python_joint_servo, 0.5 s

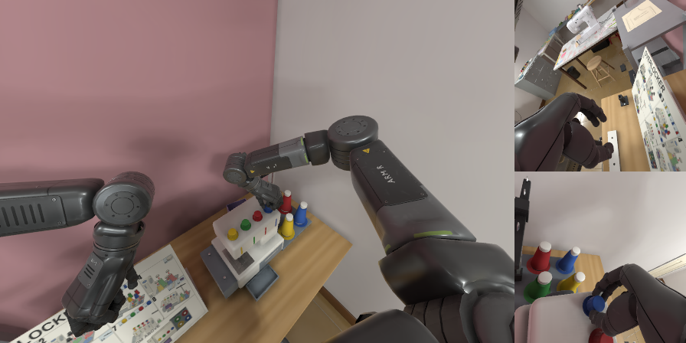R joints 96 24 -116 90 -91 103 -10, 448 -205 270, 0 0 -100, -28 -96 0, 19, tips 15 29 124, 25 63 125, 6 63 125, -10 40 60, -21 40 55. L joints 109 35 -107 126 123 -105 -141, 254 191 383, 0 0 -100, 66 -75 0, 35, tips 16 -22 124, 24 -71 126, 6 -72 125, -10 -40 66, -22 -40 59. Torso joints 399. Base. Camera 73 -27 781, 72 -26 -64, -33 -94 0
right.servo_j([1.674, 0.422, -2.022, 1.564, -1.583, 1.798, -0.176])
right.gripper.move(0.019)
right.move_thumb(0.015, 0.029, 0.124)
right.move_index(0.025, 0.063, 0.125)
right.move_middle(0.006, 0.063, 0.125)
right.move_ring(-0.010, 0.040, 0.060)
right.move_little(-0.021, 0.040, 0.055)
left.servo_j([1.909, 0.610, -1.871, 2.196, 2.139, -1.840, -2.458])
left.gripper.move(0.035)
left.move_thumb(0.016, -0.022, 0.124)
left.move_index(0.024, -0.071, 0.126)
left.move_middle(0.006, -0.072, 0.125)
left.move_ring(-0.010, -0.040, 0.066)
left.move_little(-0.022, -0.040, 0.059)
torso.move(0.399)
base.move(0.000, 0.000, 0.000)

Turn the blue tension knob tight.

right.servo_j([1.596, 0.431, -1.937, 1.201, -1.130, 1.828, 0.460])
right.gripper.move(0.004)
right.move_thumb(0.018, 0.050, 0.117)
right.move_index(0.022, 0.053, 0.122)
right.move_middle(0.005, 0.053, 0.121)
right.move_ring(-0.010, 0.041, 0.057)
right.move_little(-0.022, 0.042, 0.051)
left.servo_j([1.911, 0.610, -1.870, 2.198, 2.142, -1.841, -2.457])
left.gripper.move(0.034)
left.move_index(0.024, -0.071, 0.125)
left.move_little(-0.021, -0.040, 0.059)
